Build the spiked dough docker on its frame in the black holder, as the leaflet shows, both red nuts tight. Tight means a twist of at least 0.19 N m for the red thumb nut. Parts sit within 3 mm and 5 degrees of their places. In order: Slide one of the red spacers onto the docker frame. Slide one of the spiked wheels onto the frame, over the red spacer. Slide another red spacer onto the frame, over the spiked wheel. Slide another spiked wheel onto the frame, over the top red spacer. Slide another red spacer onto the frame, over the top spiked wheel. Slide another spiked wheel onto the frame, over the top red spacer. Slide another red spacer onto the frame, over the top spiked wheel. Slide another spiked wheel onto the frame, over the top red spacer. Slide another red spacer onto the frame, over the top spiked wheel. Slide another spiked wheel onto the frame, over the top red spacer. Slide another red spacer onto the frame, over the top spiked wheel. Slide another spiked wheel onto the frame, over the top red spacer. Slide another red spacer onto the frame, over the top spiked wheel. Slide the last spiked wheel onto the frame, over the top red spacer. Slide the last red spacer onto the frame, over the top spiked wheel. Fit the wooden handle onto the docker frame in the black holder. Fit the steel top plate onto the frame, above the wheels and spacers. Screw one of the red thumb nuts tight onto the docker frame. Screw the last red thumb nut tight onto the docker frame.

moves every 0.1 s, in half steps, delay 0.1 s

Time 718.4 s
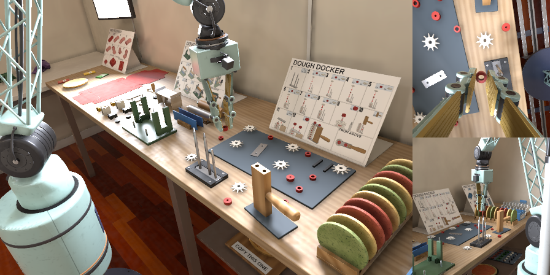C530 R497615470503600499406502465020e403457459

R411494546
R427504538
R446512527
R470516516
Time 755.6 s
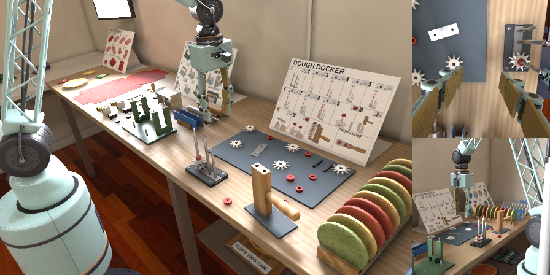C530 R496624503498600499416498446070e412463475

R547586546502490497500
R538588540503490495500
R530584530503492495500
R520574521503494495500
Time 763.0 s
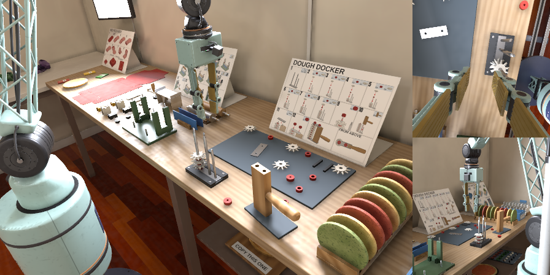C530 R490613491499600499423498436037e398456466

R593544555
R591554554
R590562553
R586566551
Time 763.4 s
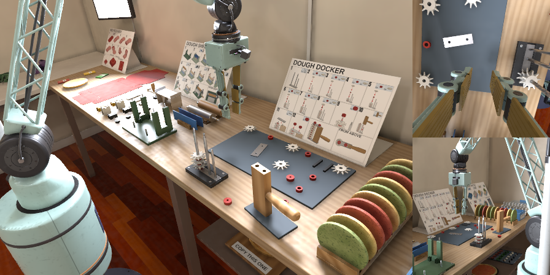C530 R509623502497600498423497436036e419466474

R583570548
R581574547
R580576546504500493500
R575576543
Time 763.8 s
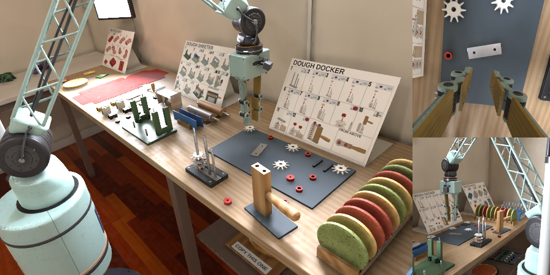C530 R527637512497600498423497436036e439479482

R569574541
R558566536
R544550527
R528530516
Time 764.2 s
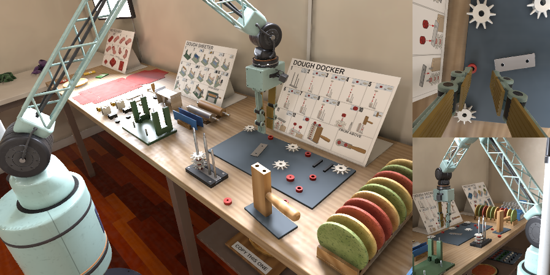C530 R540652520498600499423498436036e454492489

R516520508
R507510504
hold
hold
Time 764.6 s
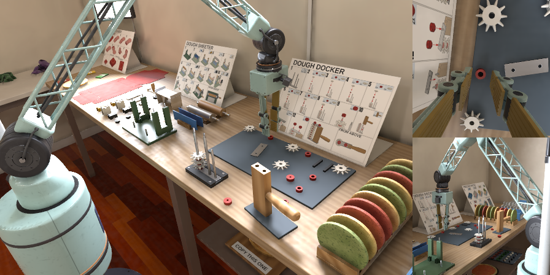C530 R543655521499600500423499436036e458496491

hold
R502518501
R502532501
R500534500
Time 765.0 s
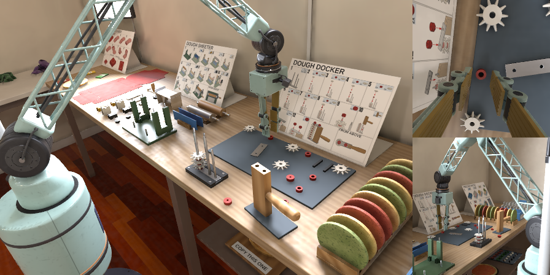C530 R543657522500600500423500436036e458496491

R498520499
R500510500
hold
hold
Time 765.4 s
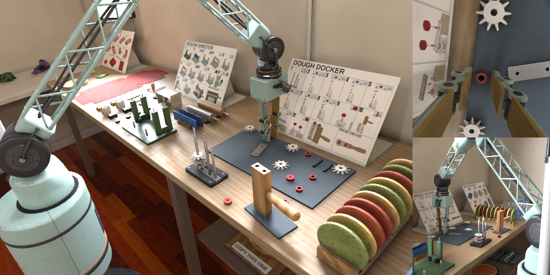C530 R543661522500600500423500436036e460499492

R500500500500500500476
hold
hold
hold
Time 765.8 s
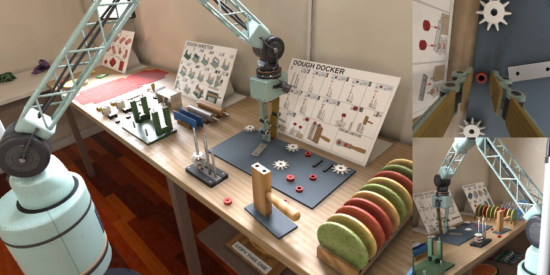C530 R543661522500600500423500436026e460499492

hold
hold
hold
R500500500500500500490
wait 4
R488482492
R474460485
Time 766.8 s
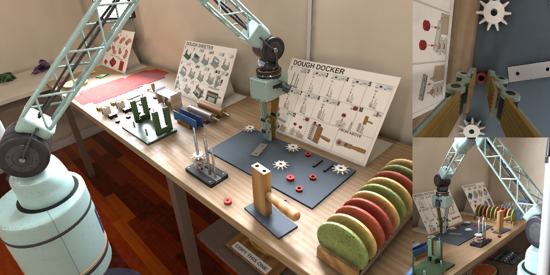C530 R543661522500600500423500436020e460499492

R456436473
R443426467
R433420460
R430422458
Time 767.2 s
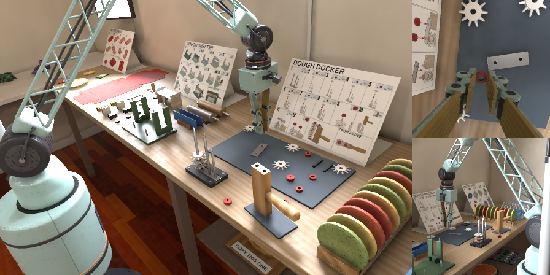C530 R533648516502600501423502436020e449488487

R426428456
R424432456
R422434455
R419438453
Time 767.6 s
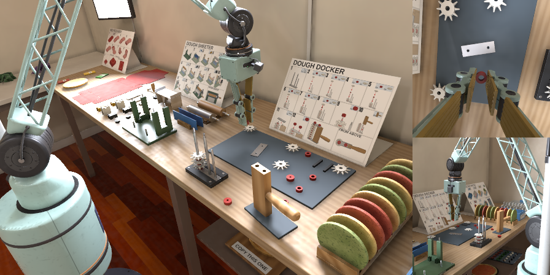C530 R517632507502600501423503436020e432473479

R417444452
R414448449
R413456447
R410464447
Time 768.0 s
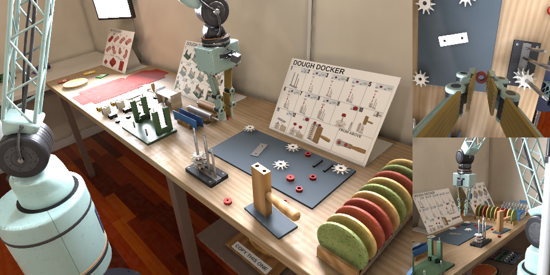C530 R499621496502600501423503436020e412462471

R410476447
R412484448
R430494458
R449502468
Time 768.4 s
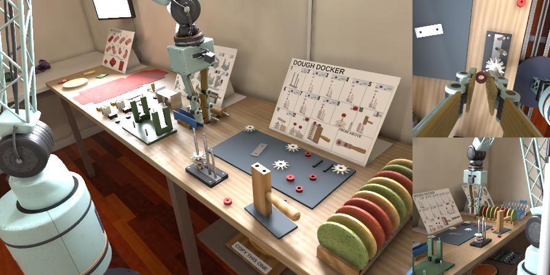C530 R480616485502600501423503436020e394455463

R468506479
R482504488
R491502496
hold
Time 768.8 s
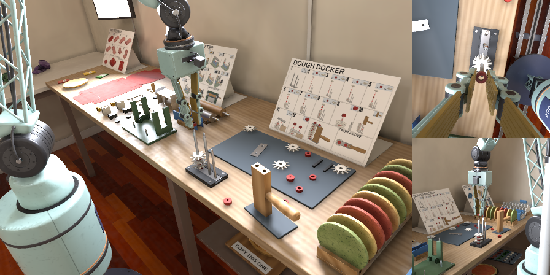C530 R474616482500600501423501436020e388453461

hold
hold
R500508500
R500518500
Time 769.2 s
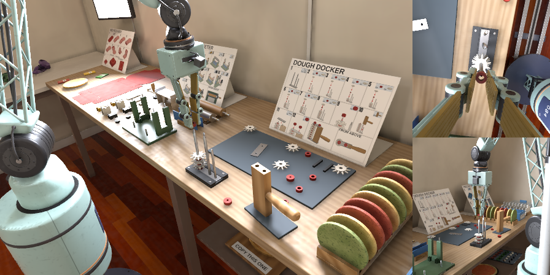C530 R474617482500600500423500436020e388453461

R500528500498500499500
R500534500
R499544502
R500556500
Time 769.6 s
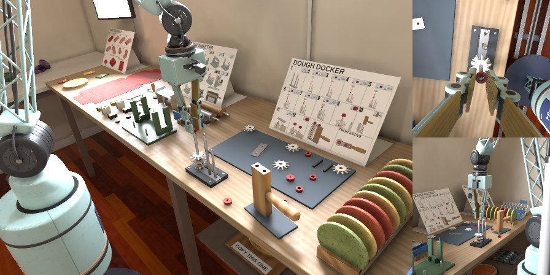C530 R474623482500600499423499436020e392454463

R500570500
R500580500
R500570500
R500552500
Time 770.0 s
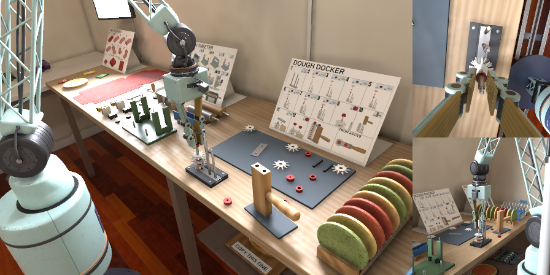C530 R474639482499600499423499436020e404459466

R498532499
R500520500501500498514
R500508500
hold
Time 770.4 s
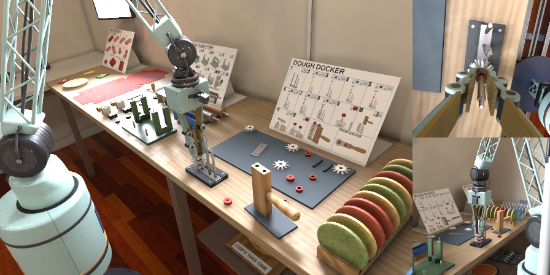C530 R474645482500600500423500436020e411461467

hold
R500500500
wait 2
R500478500
R500450500
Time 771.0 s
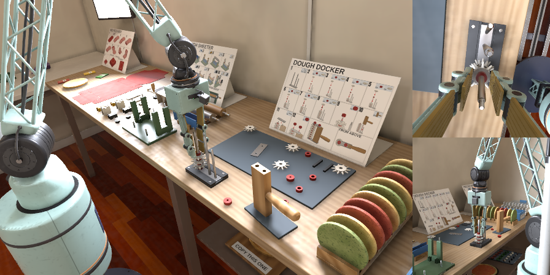C530 R474645482500600500423500436034e412461467

R497420501
R502404501500500500536
R510396499
R521398497
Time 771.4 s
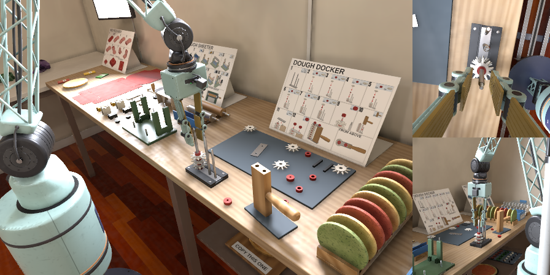C530 R474630482501600500423501436034e398456464

R543420497
R564446495
R587486493
R600514490
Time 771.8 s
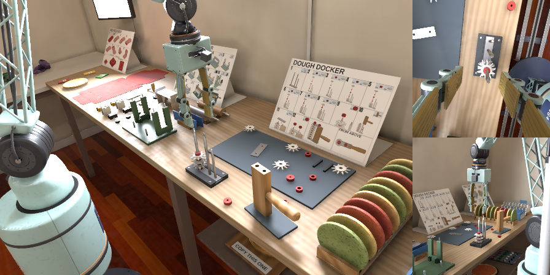C530 R482612481501600500423501436070e391454461

R603540490
R598552491
R593560490499502497500
R592564492
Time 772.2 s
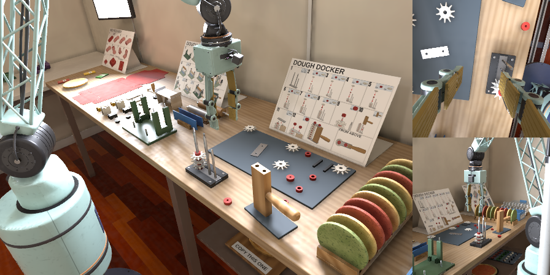C530 R502618479498600500423499436070e412461463

R589568492
R587572493
R585574492
R580574491
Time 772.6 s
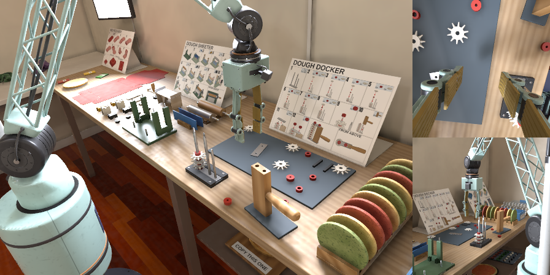C530 R521632477497600500423498436070e433472464

R578574492
R572572493
R557558495
R542542495
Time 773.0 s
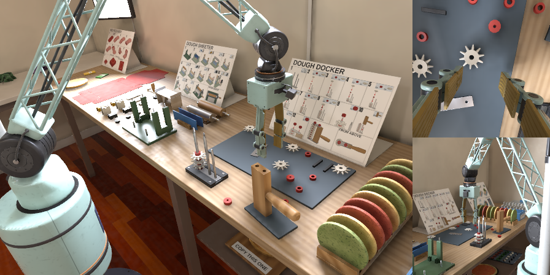C530 R538648475497600500423498436070e452485464

R528528497
R516518498501502496500
R506508499
R503502499
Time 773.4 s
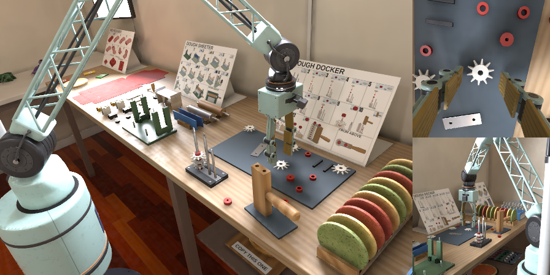C530 R544654474498600500422499437070e458491464

hold
hold
R500518500
R500534500
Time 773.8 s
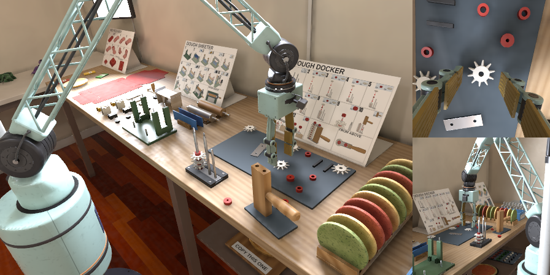C530 R544654474500600500422500437070e458491464

R500536500
R500522500
R500508500
hold
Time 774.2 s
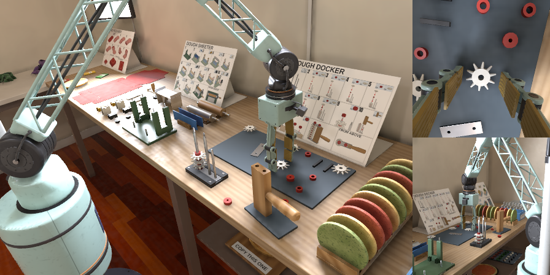C530 R544661474499600500422500437070e461494465

R500500500
R500500500499500497475
R500502500
R500500500500500500500
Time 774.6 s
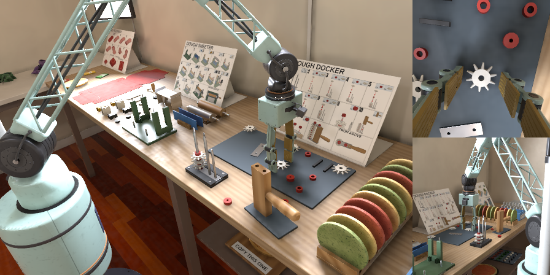C530 R544661474500600500422500437070e461494465

hold
hold
hold
hold
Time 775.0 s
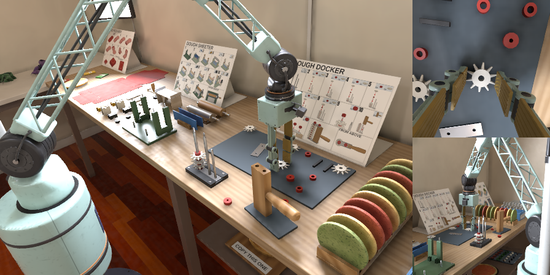C530 R544661474500600500422500437054e461494465

hold
R497478501
R492454502
R472428503500504500500
R452418504500508500500
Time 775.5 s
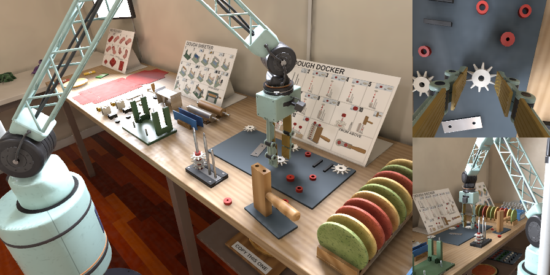C530 R543655474501600500422501437054e458491465

R435416504499510502500
R428420507501510503500
R422428508501512506500
R418430508501512506500
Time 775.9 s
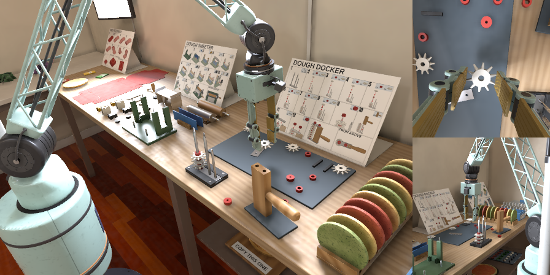C530 R529637476503600500417502444054e441477464

R417436509499510504500
R411438510498510506500
R407442510500512507500
R405448509500512507500
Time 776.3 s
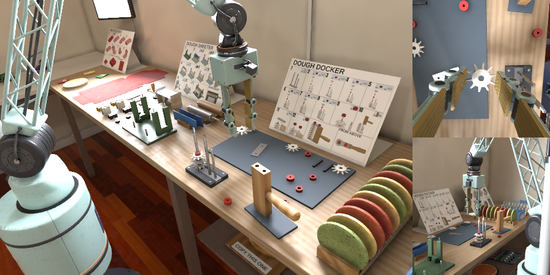C530 R511623478503600500413502451054e421465463

R402454509501510506500
R400462510501510506500
R401474508501510506500
R405488509501510506500
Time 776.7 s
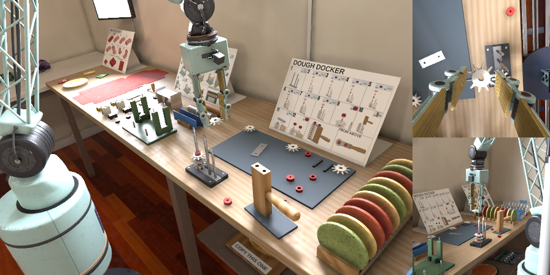C530 R490614480503600500409502458054e400457462

R425504508500508507500
R446514505
R469518503499502504500
R482514502
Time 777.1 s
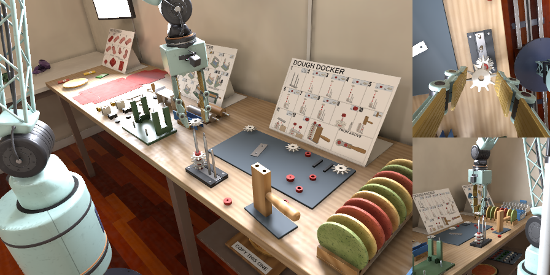C530 R476615481501600500407501462054e388453461

hold
R499502502
hold
R500500500
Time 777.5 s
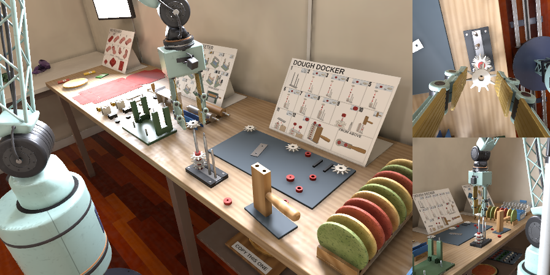C530 R474616482500600500407500463054e388453461

R500502500
R500510500
R499518502499500502500
R499524502
R500530500
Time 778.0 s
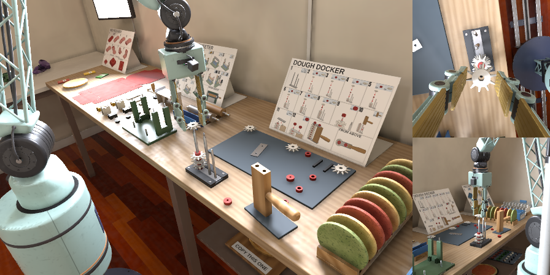C530 R474619482500600500407500463054e390454462

R500540500
R500550500
R500562500
R500572500
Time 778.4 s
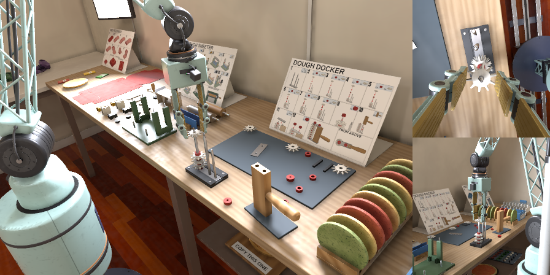C530 R474627482499600499407499463054e397456464

R500566500
R499550502
R497530501
R500518500501500498514
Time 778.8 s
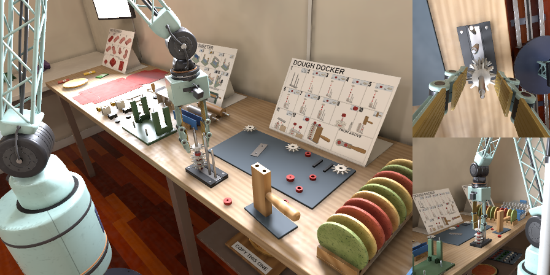C530 R474640482499600499407499463054e408460466

R500508500
R500502500500500500500
hold
hold
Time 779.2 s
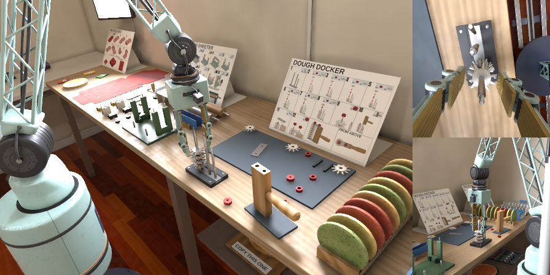C530 R474643482500600499407500463067e410461467

hold
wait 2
R500478500
R500452500
R501422498500508500500
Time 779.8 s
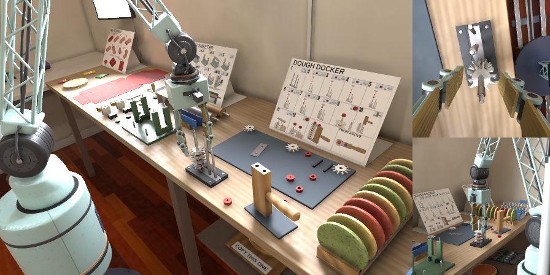C530 R474642482500600499407499463068e408460467

R507408497500516500468
R514398490500522500500
R524402482499526502500
R543420468501528503500
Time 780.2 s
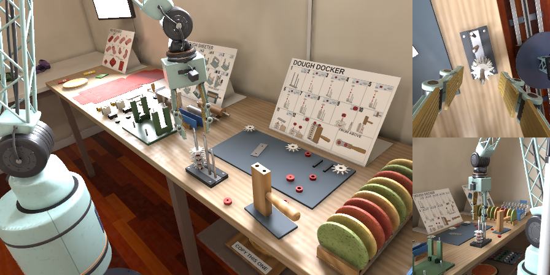C530 R475622481501600499404501472067e393455462

R559446455501528503500
R574480444499528502500
R579510440497528501500
R580536438497530501500
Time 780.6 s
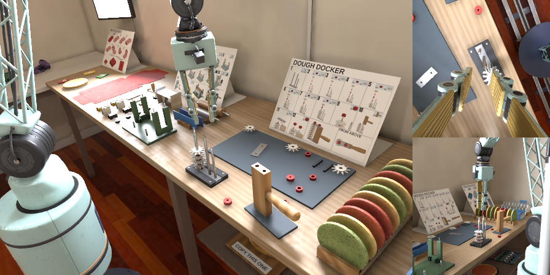C530 R486610472500600500400500492036e393454458

R576548437498530499500
R573558441498530496500
R571564444498528496500
R570568446496528495500
